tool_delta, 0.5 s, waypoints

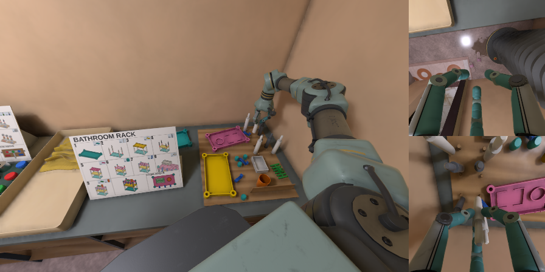R 310 521 640, 0 100 0, -93 0 36, 16, tips 0 -13 146, 15 9 146, -15 9 146. L -416 313 6, 0 100 0, 88 0 47, 34, tips 0 25 146, 21 -12 147, -21 -12 147. Base. Head -28 45. Camera 674, 0 71 70, 100 0 0

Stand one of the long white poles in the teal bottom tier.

R587658479500500495485t500511495i486492492m515491492 L501500500t500500500i500500500m500500500 B500500500
